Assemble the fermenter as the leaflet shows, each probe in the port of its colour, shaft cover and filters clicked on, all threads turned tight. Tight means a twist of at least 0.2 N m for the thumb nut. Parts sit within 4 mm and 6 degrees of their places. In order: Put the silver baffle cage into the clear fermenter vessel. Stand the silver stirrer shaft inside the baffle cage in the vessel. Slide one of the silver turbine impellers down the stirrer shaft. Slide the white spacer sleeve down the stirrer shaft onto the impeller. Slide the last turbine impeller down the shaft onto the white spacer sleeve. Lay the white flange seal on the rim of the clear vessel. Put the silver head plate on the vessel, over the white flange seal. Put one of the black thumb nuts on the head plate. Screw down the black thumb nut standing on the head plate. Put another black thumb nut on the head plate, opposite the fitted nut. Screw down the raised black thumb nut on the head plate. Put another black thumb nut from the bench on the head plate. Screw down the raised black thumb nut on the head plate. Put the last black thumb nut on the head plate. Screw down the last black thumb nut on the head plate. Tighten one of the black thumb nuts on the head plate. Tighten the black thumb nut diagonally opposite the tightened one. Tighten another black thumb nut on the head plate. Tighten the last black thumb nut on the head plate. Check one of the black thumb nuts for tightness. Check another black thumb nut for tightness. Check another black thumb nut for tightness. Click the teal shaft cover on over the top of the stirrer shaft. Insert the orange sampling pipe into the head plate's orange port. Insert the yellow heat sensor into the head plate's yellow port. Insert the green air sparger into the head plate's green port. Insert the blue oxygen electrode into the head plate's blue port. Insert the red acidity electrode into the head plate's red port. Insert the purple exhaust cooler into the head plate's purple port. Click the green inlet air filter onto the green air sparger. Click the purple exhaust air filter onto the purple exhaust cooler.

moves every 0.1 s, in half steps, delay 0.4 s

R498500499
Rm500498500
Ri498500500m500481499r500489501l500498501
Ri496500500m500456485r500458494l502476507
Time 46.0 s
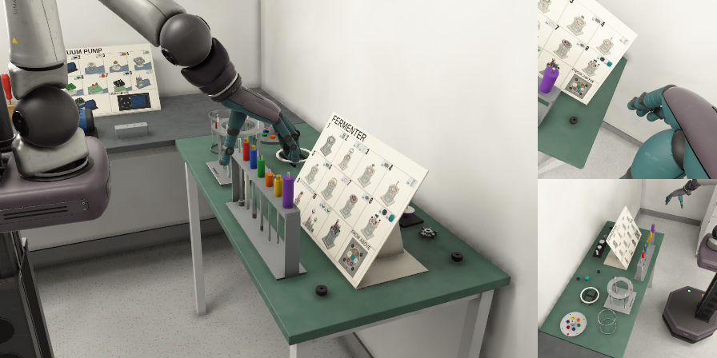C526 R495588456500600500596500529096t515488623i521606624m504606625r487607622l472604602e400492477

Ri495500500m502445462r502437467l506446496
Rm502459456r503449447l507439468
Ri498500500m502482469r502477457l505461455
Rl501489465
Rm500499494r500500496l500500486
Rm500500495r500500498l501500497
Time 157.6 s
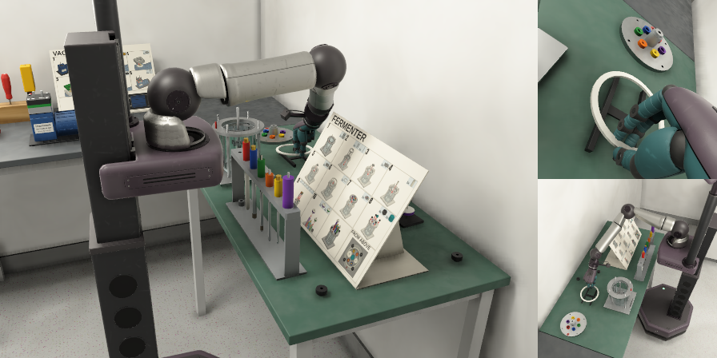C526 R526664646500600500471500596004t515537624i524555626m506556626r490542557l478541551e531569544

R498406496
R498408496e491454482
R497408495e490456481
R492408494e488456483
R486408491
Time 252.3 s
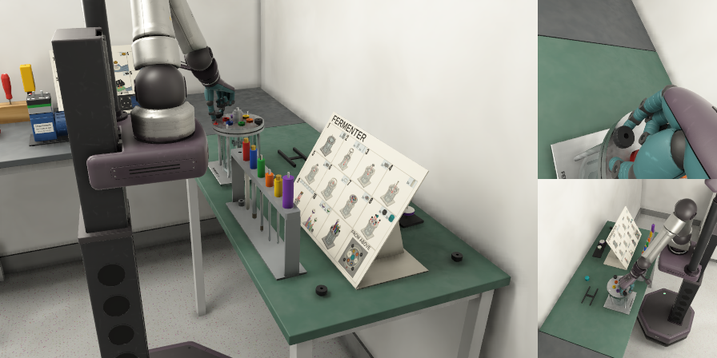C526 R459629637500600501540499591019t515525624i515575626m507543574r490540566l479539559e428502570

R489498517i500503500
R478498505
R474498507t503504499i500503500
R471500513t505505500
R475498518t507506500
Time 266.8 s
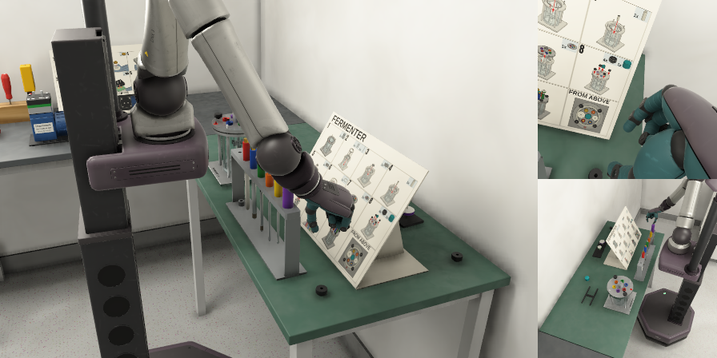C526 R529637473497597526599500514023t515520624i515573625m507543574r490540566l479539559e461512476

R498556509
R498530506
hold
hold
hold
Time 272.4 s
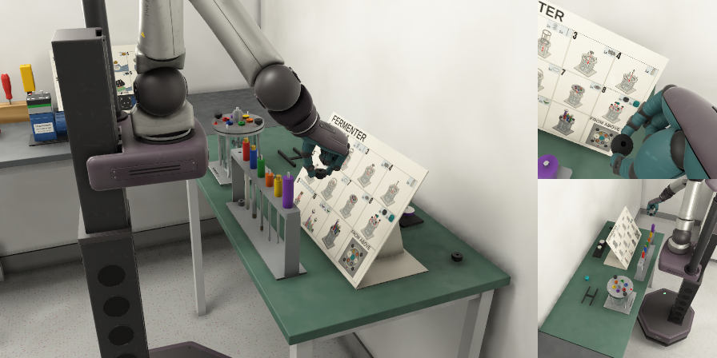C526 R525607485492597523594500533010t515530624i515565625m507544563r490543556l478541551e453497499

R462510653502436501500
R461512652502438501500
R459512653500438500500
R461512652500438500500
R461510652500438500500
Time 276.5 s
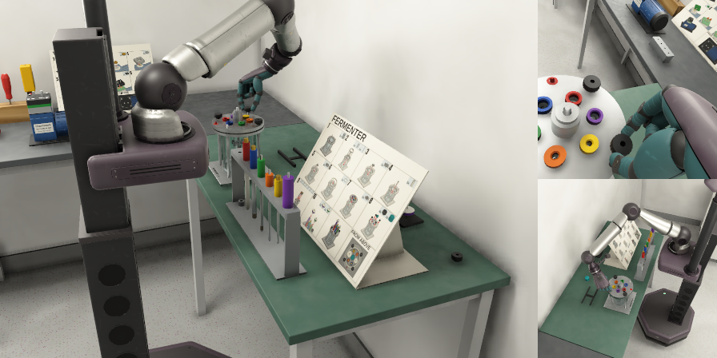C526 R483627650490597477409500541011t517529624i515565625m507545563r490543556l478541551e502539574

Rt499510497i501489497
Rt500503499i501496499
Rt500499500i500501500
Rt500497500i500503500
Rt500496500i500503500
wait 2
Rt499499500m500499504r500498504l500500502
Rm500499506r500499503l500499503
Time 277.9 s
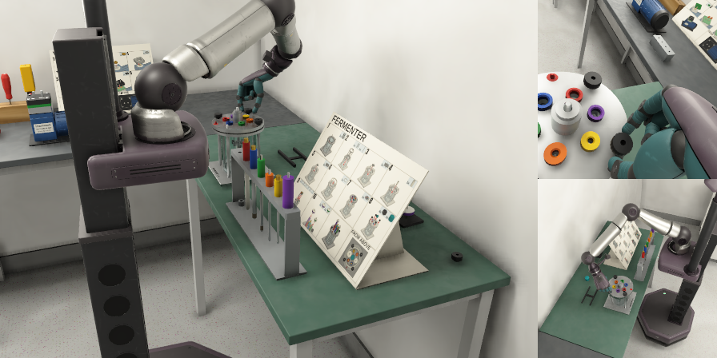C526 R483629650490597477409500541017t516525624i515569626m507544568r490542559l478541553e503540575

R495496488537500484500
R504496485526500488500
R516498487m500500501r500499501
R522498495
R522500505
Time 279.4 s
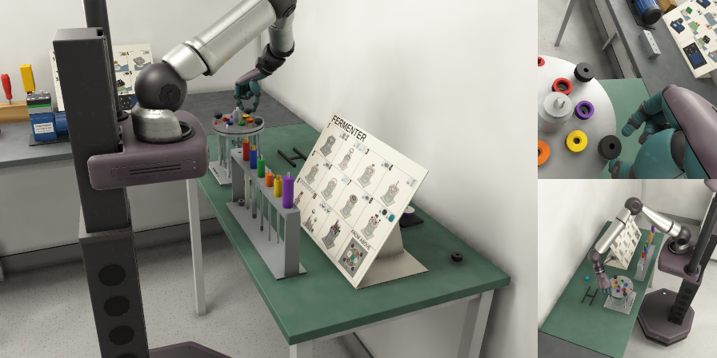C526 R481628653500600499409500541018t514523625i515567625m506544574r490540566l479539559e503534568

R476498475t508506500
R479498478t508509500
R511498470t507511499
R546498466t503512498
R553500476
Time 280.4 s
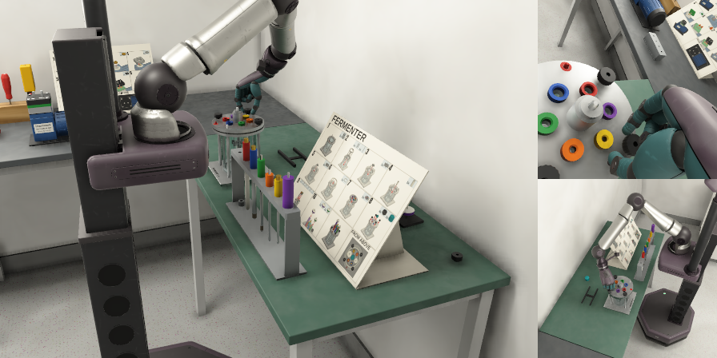C526 R484628645500600499409500541012t519530623i515570625m506544574r490540566l479539559e505531562

R522500521i499494500
R519500515i499492499
R485500521i500490499
R450500529
R445498520i501491499
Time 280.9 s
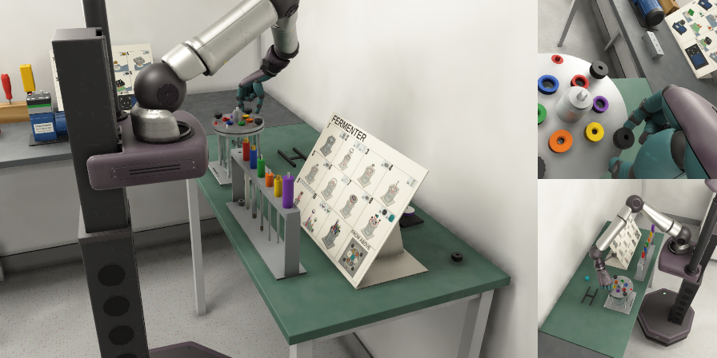C526 R485628649499600499409500540020t515525624i515575626m506544574r490540566l479539559e505534564

R462498502i500499500
R483498483i500503500
R490498474i500504500
R487498471t503504500i500503500
R482498472t506505500
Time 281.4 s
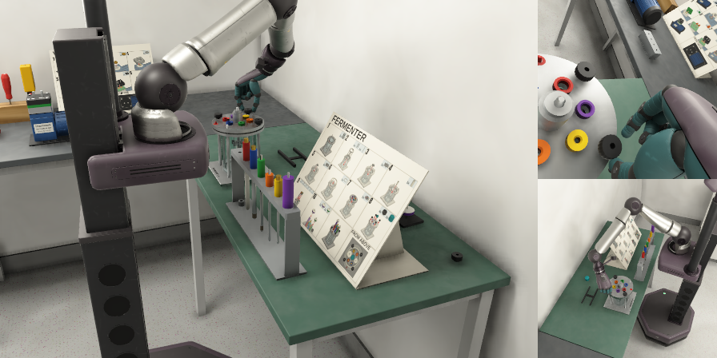C526 R481629653500600500409500541017t514523625i515565625m506544574r490540566l479539559e504535568

R475498474t507506499
R478498477t508509499
R510498472t507511499
R546498466t504512498
R553498476t501508499
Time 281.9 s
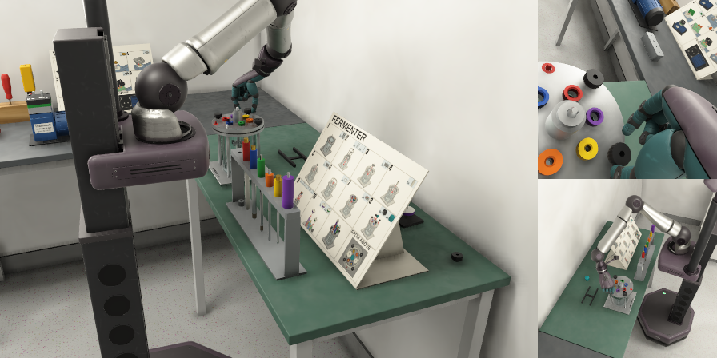C526 R480629650500600500409500541023t511518625i515569625m506544574r490540566l479539559e503532566

R536500494t498499500
R514500511t496495501
R506500521
R511500525
R517500524i499496499
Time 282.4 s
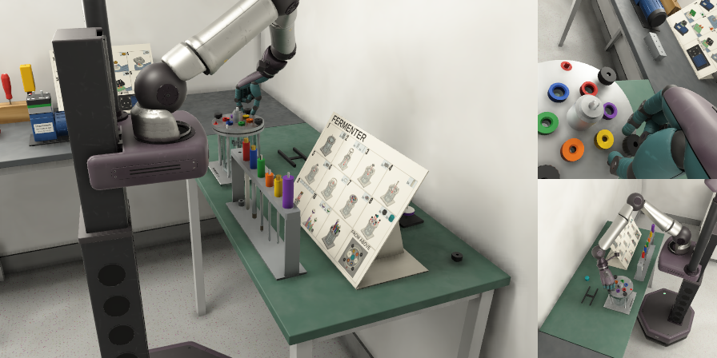C526 R484629645500600500409500541012t519530624i515570626m506544574r490540566l479539559e505531562

R523500519i499494499
R519500515i500492499
R485498521i501491499
R449498528i501490499e478496533
R444498518i501492499
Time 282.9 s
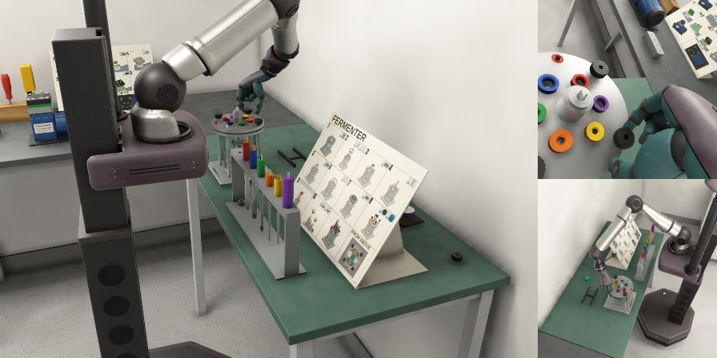C526 R485629649499600500408500540020t515525624i515575626m506544574r490540566l479539559e505534564

R460498501i500499500
R483498483i500503500
R490498474
R487500471t503505499i499503500
R482500472t506505499i500502500
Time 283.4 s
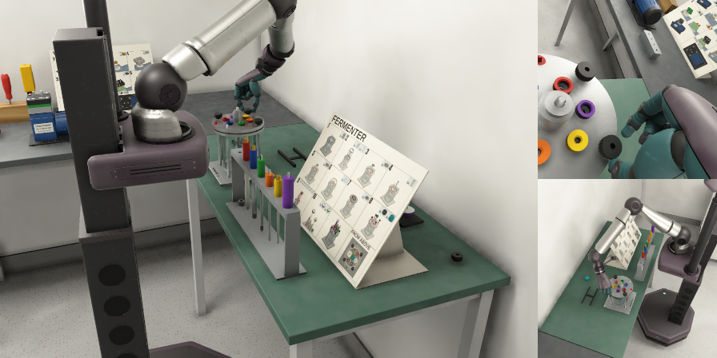C526 R481629653500600500409500541017t514522625i515565625m506544574r490540566l479539559e503534568

R476500475t507507499
R479498478t508509499
R511498470t506512499
R546498466t503512499
R552498475t501509499
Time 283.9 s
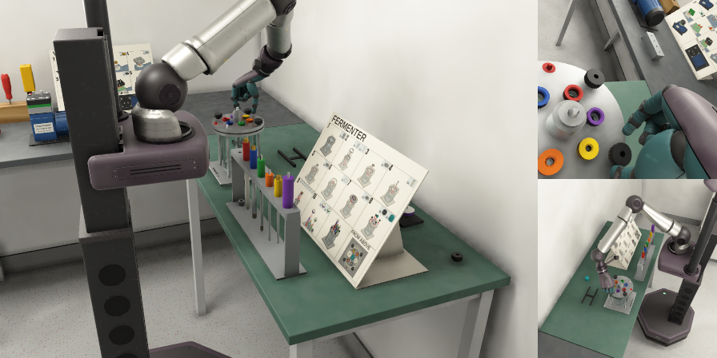C526 R479629649500600500409500541024t511518625i515569625m506544574r490540566l479539559e503532566

R535498495t498499500
R514498511t497495500
R506500521t497495501i499498500
R511500525i499497500
R515500523
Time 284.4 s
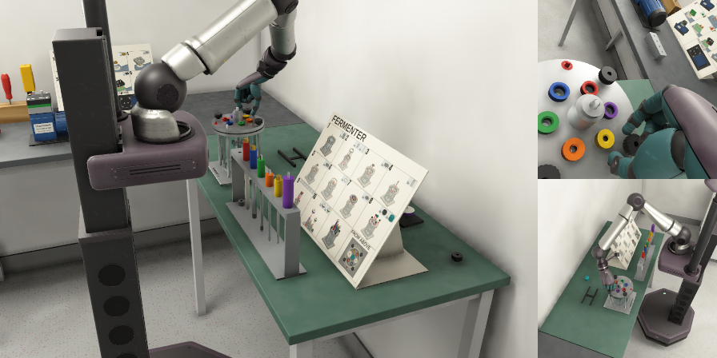C526 R484629645500600500409500541012t519530624i516570625m506544574r490540566l479539559e505531562

Ri499494500
R511500506i499492499
Ri500491499
Ri501490499
Ri501489498
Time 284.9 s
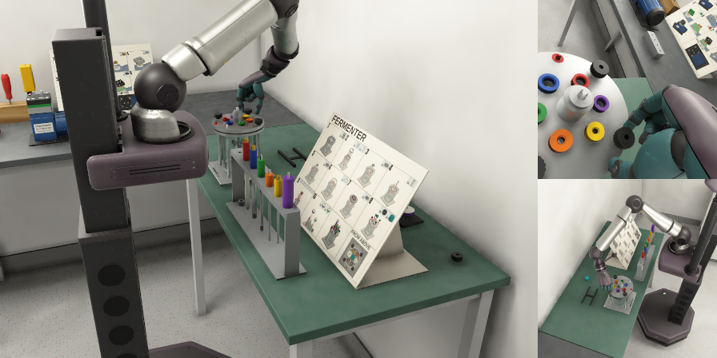C526 R485629649499600500408500540020t515525625i515574626m506544574r490540566l479539559e505534564

R503498497i502488498
hold
R507498498i502488498
R514498501i502487497
R495500512
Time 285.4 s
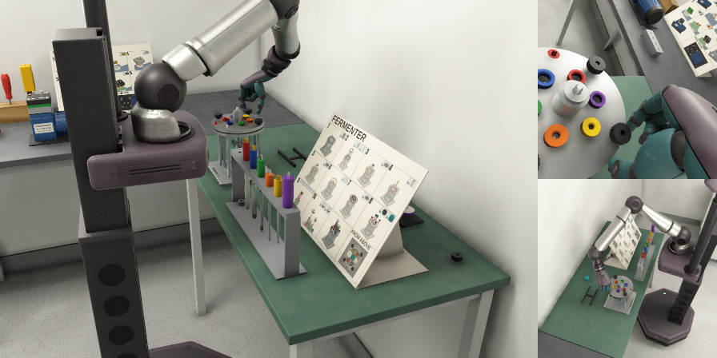C526 R486629650499600500409500541019t515525625i514573626m506544574r490540566l479539559e505534565

R460500524i502486497
R444498521
R454498506
R475498490i500504501
R488498477i499509502
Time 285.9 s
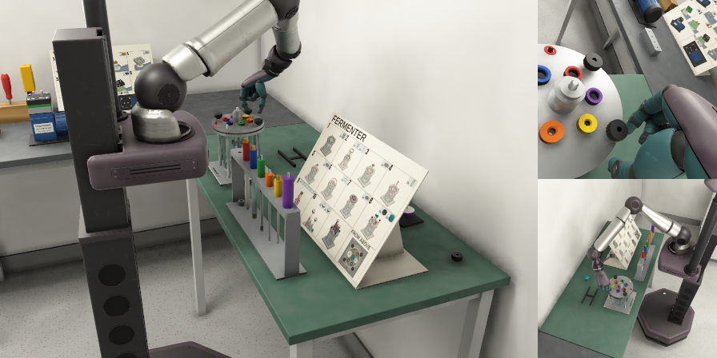C526 R486629651500600500409500541016t515525625i515568625m506544574r490540566l479539559e505535566

R489498473t502504499i499509502
R484498472t504505499
R478500474t506506499
R474498478t507508499
R495498475t507510499
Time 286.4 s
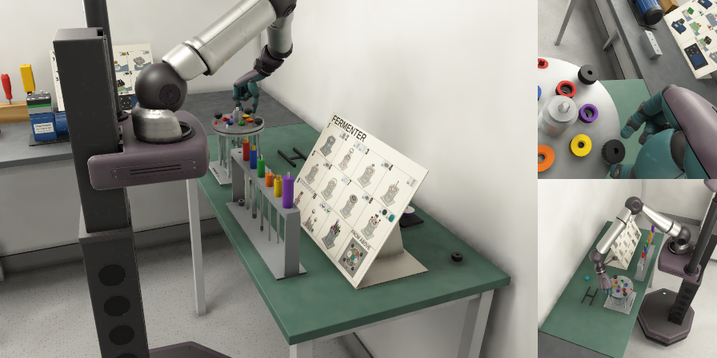C526 R480629652500600500409500541019t511521625i516565625m506544574r490540566l479539559e503534567

R535498467t505512498
R553498471t502511498
R543500486t500503500
R520500504t498497501
R507500516t497495501
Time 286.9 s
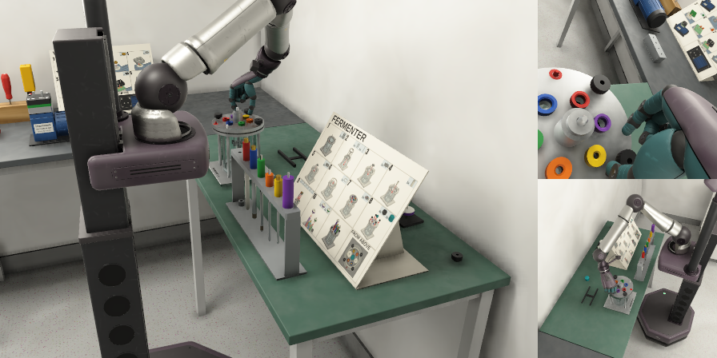C526 R478629647500600500409500541019t517522624i515569625m506544574r490540566l479539559e503531565

R509498523
R515500526
R521500522i499495499
R523500516i499493499
R500500518i499491499
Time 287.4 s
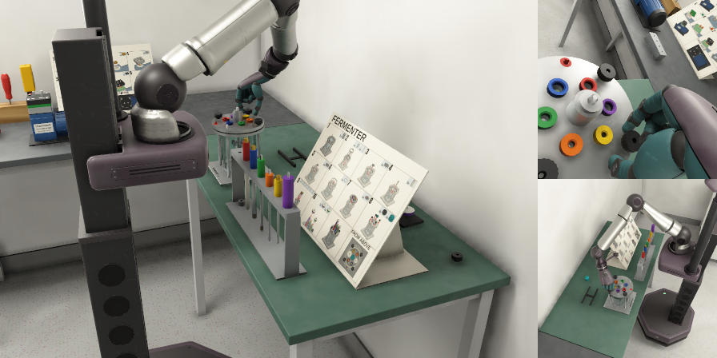C526 R484629646499600500408500540017t516526624i516572626m506544574r490540566l479539559e505533563

R460500527i500490498
R444498524i501491498
R454498509i501497499
R476498491i500502501
R488498477i500504501
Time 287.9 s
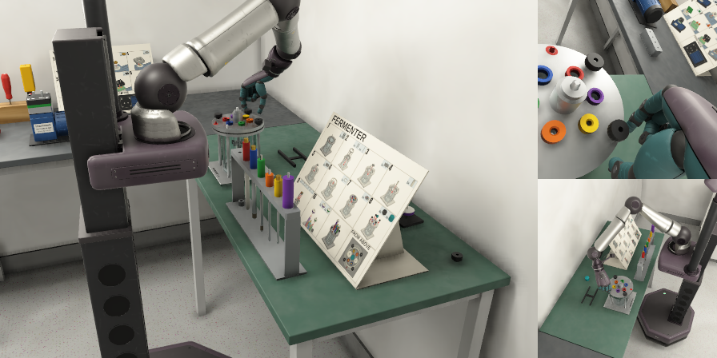C526 R486629651499600500409500541018t515525624i514571626m506544574r490540566l479539559e505535566

R489498473t502504500
R484498472t505505500
R479498472t506506500
R473500476t507508499
R496500473t507510499
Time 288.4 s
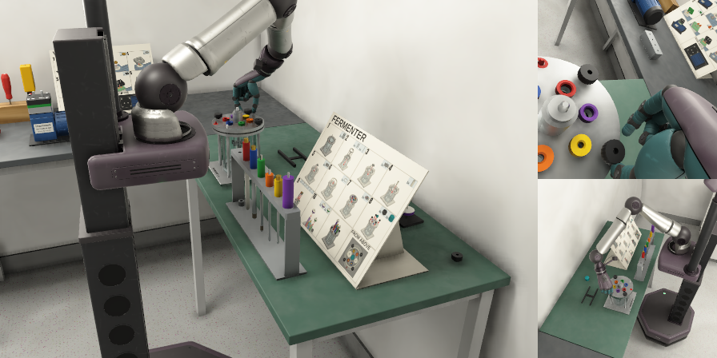C526 R480629652500600500409500541020t511521624i515568625m506544574r490540566l479539559e503534568

R535498467t505512498
R551498472
R543498486t499502500
R522500505t497497501
R509500518t497495501
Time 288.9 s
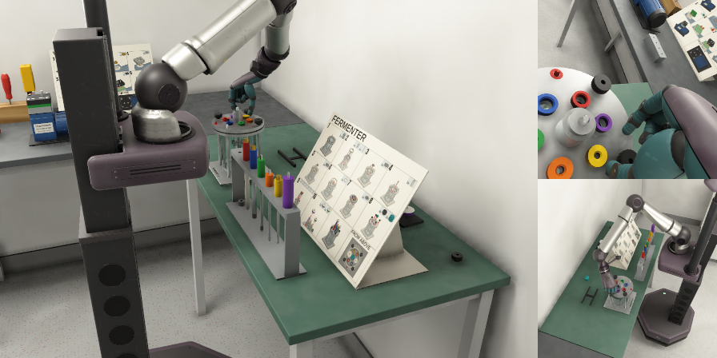C526 R478630647500600500409500541018t517523625i515569625m506544574r490540566l479539559e503532565

R509500523i499497500
R514500524
R519500521i499494500
R523500516i500492499
R500498518i500491499
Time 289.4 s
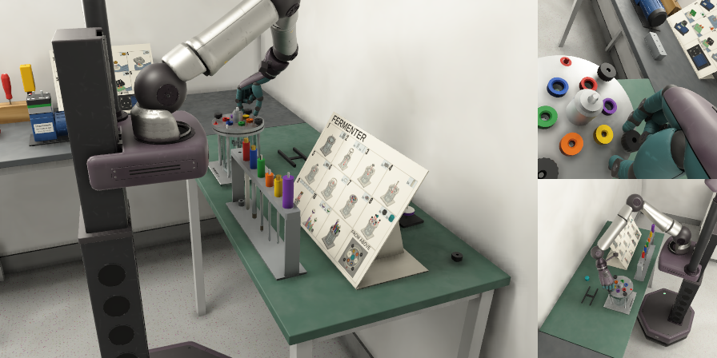C526 R484629646499600500408500540018t516526624i516573626m506544574r490540566l479539559e505533563

R462500528i501490498
R444498524i501490498
R454498509i501496499
R475498490i500502501
R488498477i499504501
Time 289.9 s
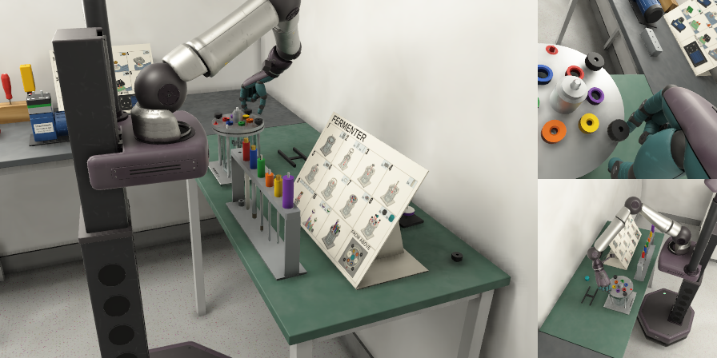C526 R486630651499600500409500541018t515524624i514571626m506544574r490540566l479539559e506535566

R489498473t502504500i500504501
R484498472t505505500i500502500
R478498474t506506499
R474500478t507508499
R496500473t507511499
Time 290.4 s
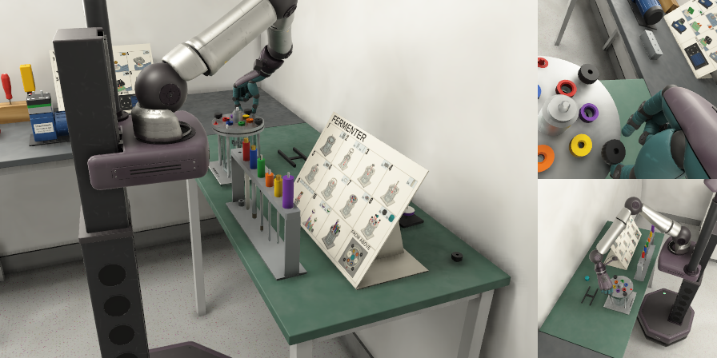C526 R480630652500600500409500541020t511521625i515568625m506544574r490540566l479539559e504534567

R535498467t505512498
R553498471t502511498e513502477
R543498486t499503499
R522500505t497497501
R507500516t497495501
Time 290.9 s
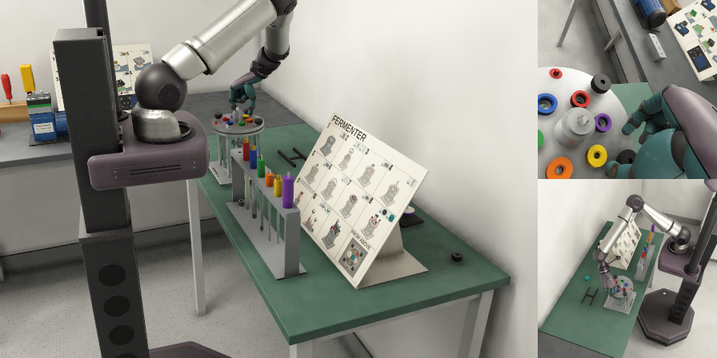C526 R478630647500600500409500541019t518523625i515569625m506544574r490540566l479539559e504532565

R509500523
R514500524i499496499
R519500521t499499500
R524498515i499493499
R502498520i500491499
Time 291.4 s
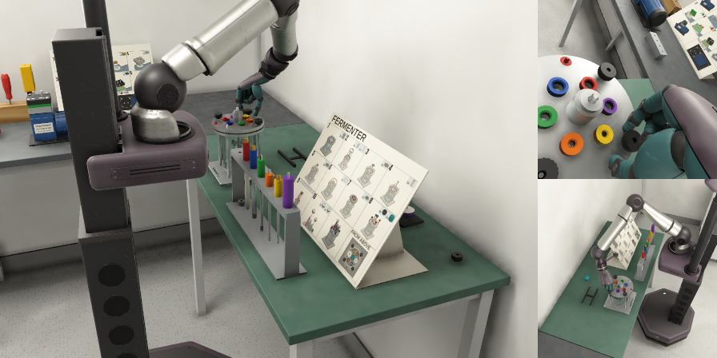C526 R484630646499600500408500540017t516526624i516573626m506544574r490540566l479539559e505533563

R462498528
R444498524i501490498
R454498509i500496499
R475498490i500502500
R488498477i500504501
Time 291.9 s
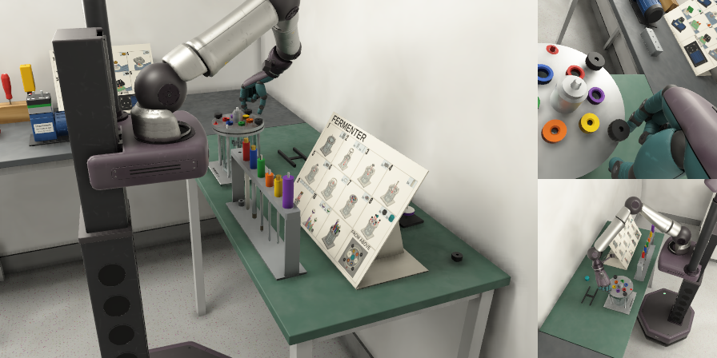C526 R486630651500600500409500541018t515525624i514572626m506544574r490540566l479539559e505535566

R489498473
R484498472t505504500
R478500474t507506500
R472500477t508508500
R474500484t508510499
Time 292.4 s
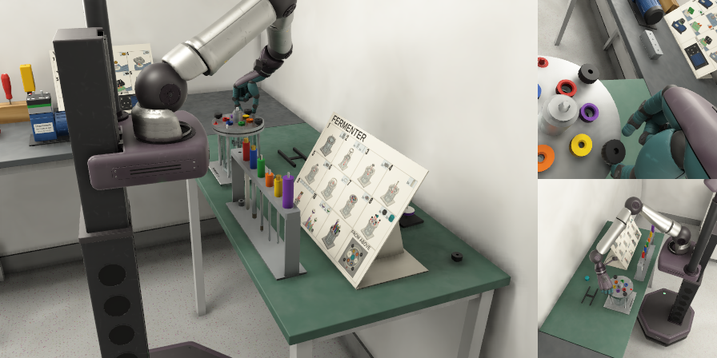C526 R480630652500600500409500541020t510521624i515568625m506544574r490540566l479539559e503534568

R482498490t505512498
Rt502512498
hold
Rt500508499
Rt499506499
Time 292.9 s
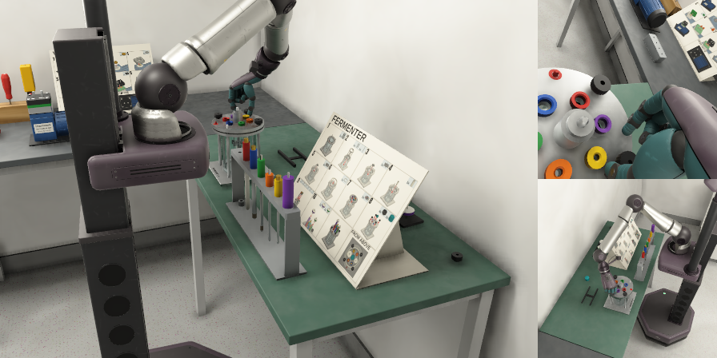C526 R477630648500600500409500541021t518520625i515569625m506544574r490540566l479539559e503531565

Rt498505499
R519498490t497503499
R552498475t496502500
R563498474t496500500
R547498487t496496501
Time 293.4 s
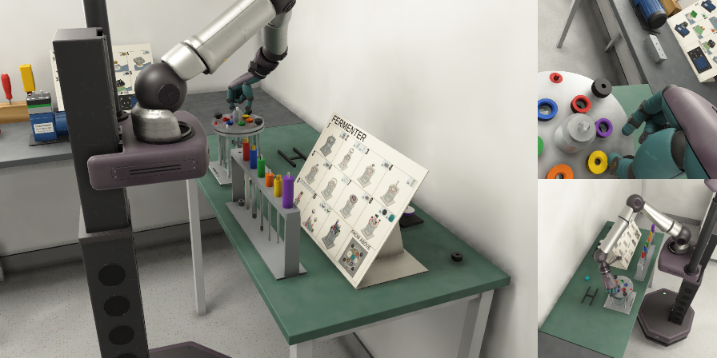C526 R476630647500600500409500541013t519528624i515569625m506544574r490540566l479539559e503531565

R523498503t498494501
R507498516t500495501
R509500523
R514500524t501498500
R521500522i499495499
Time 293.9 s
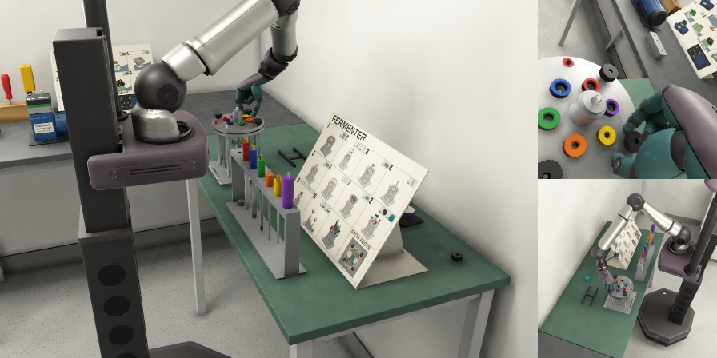C526 R484630645499600500409500541014t515529624i515571626m506544574r490540566l479539559e505532562

R524500515t500499500i499493499
R500498518i500491499
R460498527
R444498524i501491499
R454498509i500497500
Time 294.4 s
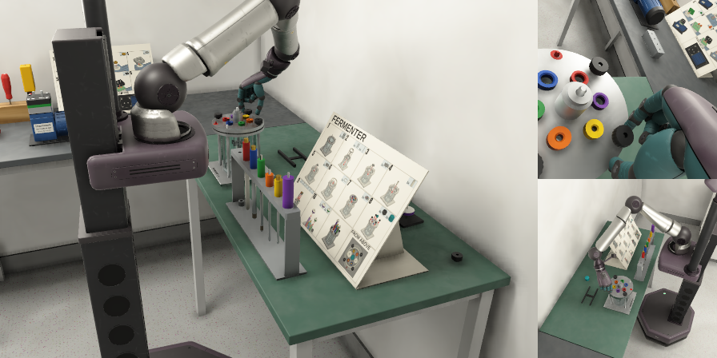C526 R486630649499600500409500540020t515525624i515575626m506544574r490540566l479539559e505535565

R475498490i500502500
R489498475i500504500
R490500471t502504499i500503500
R486500470t505505499
R478498474t507506499
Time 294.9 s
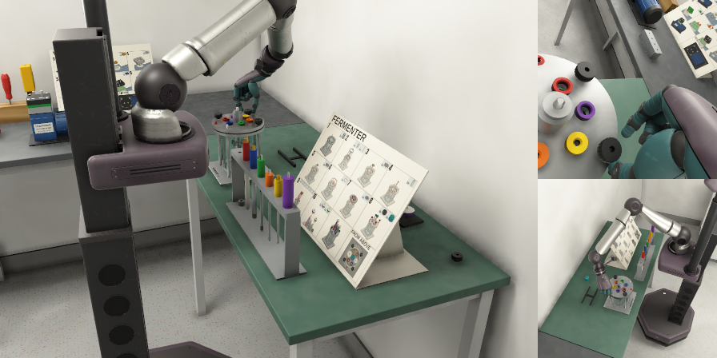C526 R481630653500600500409500541019t514521625i515566625m506544574r490540566l479539559e503535569

R474498478t508508499
R495498475t508510499
R535498467t505512499
R553498471t502511499
R544498484t500505499
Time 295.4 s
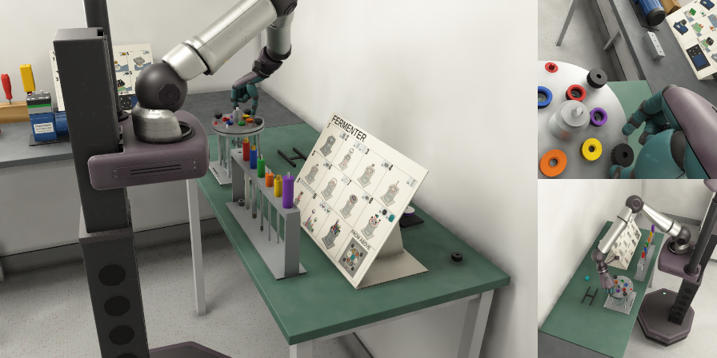C526 R479630649500600500409500541024t513518625i515569625m506544574r490540566l479539559e504533566

R522498505t497498500
R509498518t496495501
R509500523t497495501
R514500524t498497501i499496500
R519500521i499494499
